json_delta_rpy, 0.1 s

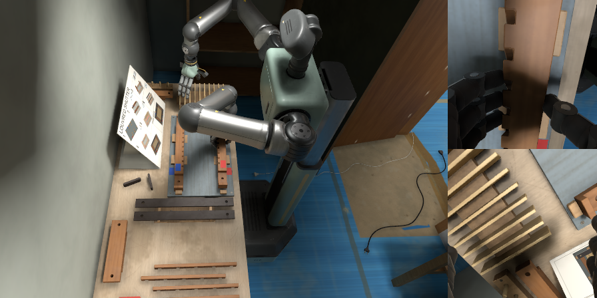R 420 -366 155, -1 0 -100, 50 87 0, 126, tips 0 -75 145, 23 74 147, 0 74 147, -23 74 147. L 272 -73 71, 4 -2 -100, -100 1 -4, 34, tips 0 27 144, 23 -24 146, 0 -24 146, -23 -25 146. Base. Camera 414 855 1289, -10 -58 -81, -99 5 9

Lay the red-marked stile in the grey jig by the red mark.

{"left": {"position": {"x": -0.1, "y": -0.3, "z": -2.4}, "grip": 0.15}}
